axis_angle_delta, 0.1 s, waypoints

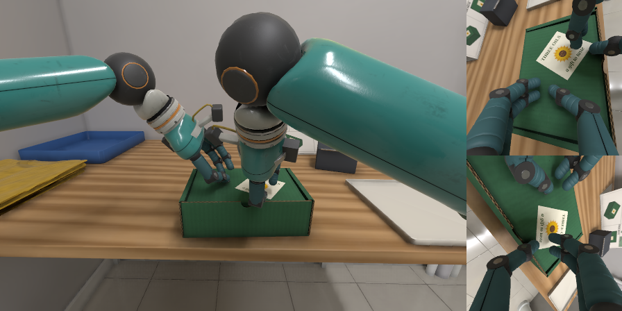R 533 -56 96, 60 -15 -79, 72 -33 61, 14, tips 0 -16 145, 12 15 147, -12 15 147. L 599 19 96, 34 -56 -75, -92 -4 -39, 11, tips 0 15 146, 12 -14 146, -12 -14 146. Base. Head 0 18. Camera 201 0 260, 95 0 -31, 0 -100 0

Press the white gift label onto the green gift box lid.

right position: 0.6 -0.4 -0.2; rotation: -0.64 -0.75 -0.17 0.3; gripper: 1.8; thumb: 0.0 -0.4 0.1; index: 0.0 0.0 0.0; middle: 0.0 0.0 0.0
left position: 0.0 -0.1 -0.3; rotation: 0.56 0.18 0.81 0.7; gripper: 1.6; thumb: 0.0 0.4 0.1; index: 0.0 0.0 0.0; middle: 0.0 -0.1 0.1
base: 0.1 0.0 0.0
head: 0.0 0.4
